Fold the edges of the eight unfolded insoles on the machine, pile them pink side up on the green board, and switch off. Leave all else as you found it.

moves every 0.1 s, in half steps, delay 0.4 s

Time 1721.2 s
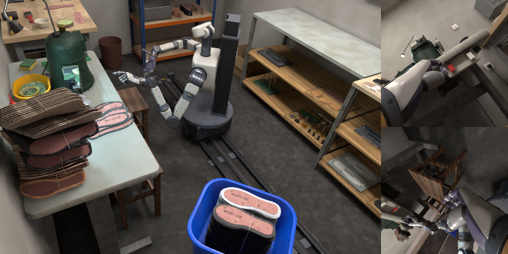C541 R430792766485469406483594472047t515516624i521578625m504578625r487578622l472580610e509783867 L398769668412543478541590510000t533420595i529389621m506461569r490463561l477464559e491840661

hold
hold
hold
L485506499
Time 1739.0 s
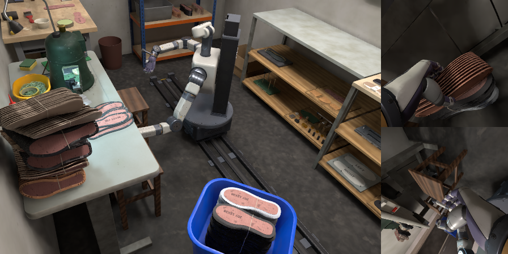C541 R430792766485469406483594472047t515516624i521578625m504578625r487578622l472580610e509783867 L386868591472595486585531543069t516498624i521413625m504415625r488415622l473413610e494833643

L500488500
hold
hold
hold
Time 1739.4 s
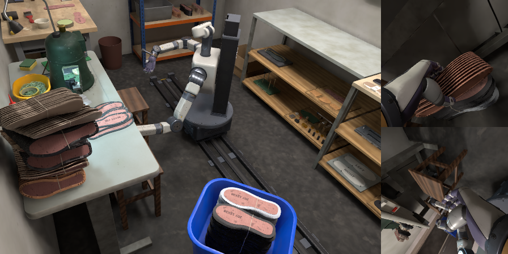C541 R430792766485469406483594472047t515516624i521578625m504578625r487578622l472580610e509783867 L387861591472595486585531542069t516498624i521413625m504415625r488415622l473413609e494833642

L511470506
L523444514t499466496
L535426521499498502500
L543430528
L553428535499500502500
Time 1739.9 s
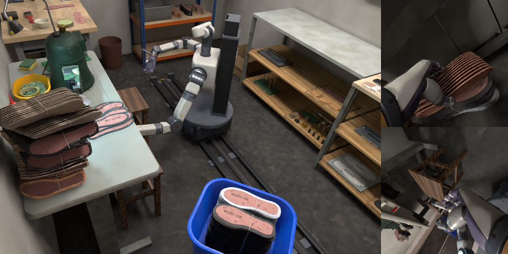C541 R430792766485469406483594472047t515516624i521578625m504578625r487578622l472580610e509783867 L387860591473595487585531542069t516498624i521413625m504415625r488415622l473413609e495833642

L560424540499500504500
L564424541499500504500
L566422542499498504500
L566420542497498503500
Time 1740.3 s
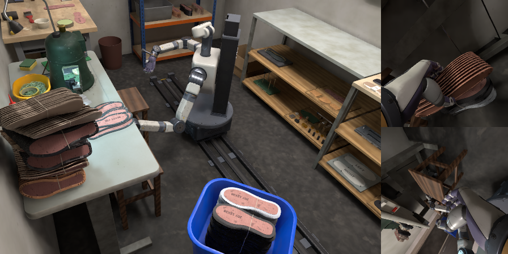C541 R430792766485469406483594472047t515516624i521578625m504578625r487578622l472580610e509783867 L395845597471595486585532543069t516498624i521414625m504415625r488415622l473413609e501836642

L564422541496498505500
L563420539495500507500
L563418539497500508500
L563416539497498508500
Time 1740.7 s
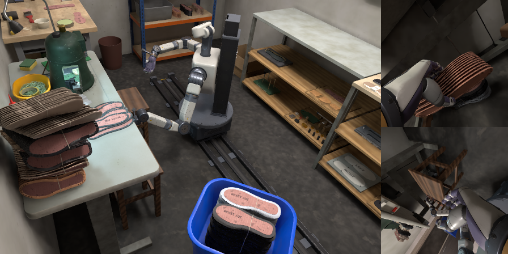C541 R430792766485469406483594472047t515516624i521578625m504578625r487578622l472580610e509783867 L408830605468593484583536543069t516498624i521414625m504415625r488415622l473413609e509839643

L562416541495498509500
L555420542495498509500
L547426546495498507500t498466497m501511498r500505499l500502500
L528442554
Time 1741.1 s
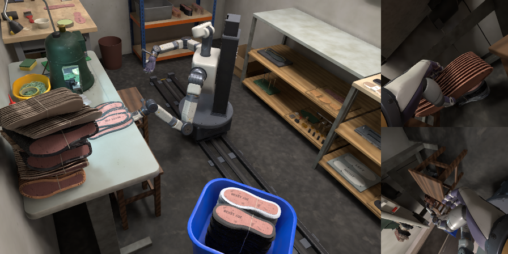C541 R430792766485469406483594472047t515516624i521578625m504578625r487578622l472580610e509783867 L419816611464591482581540543069t516498624i521414625m504415625r488415622l473413609e512840643

L507456564499500502500
L482474576
L463486587501502498500
L451496593502502494500
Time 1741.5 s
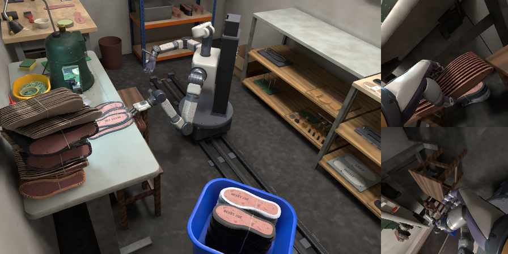C541 R430792766485469406483594472047t515516624i521578625m504578625r487578622l472580610e509783867 L429801620459588478578547542069t515498624i521414625m504416625r488415622l473413609e512839642

L449498592504502495500
L446500594504502495500
L446500594504502495500t501465497r500506500l499503501
L446500594504502495500
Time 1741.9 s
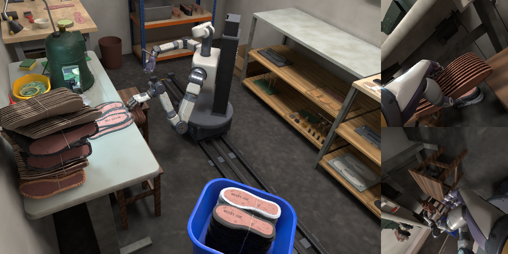C541 R430792766485469406483594472047t515516624i521578625m504578625r487578622l472580610e509783867 L423797638460589478578545542069t514498624i521414625m505416625r488415621l473413609e500836643

L448500590504504495500
L452506583502504494500
L460514571502502494500l500501500
L471524553505500493500
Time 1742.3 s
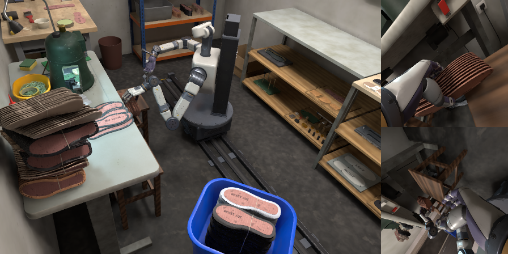C541 R430792766485469406483594472047t515516624i521578625m504578625r487578622l472580610e509783867 L413797657463591481580542543069t515498624i521414625m505416625r487415622l473414609e486833650

L478530539505500491500
L483536526505502491500
L486536521505502491500
L494526513
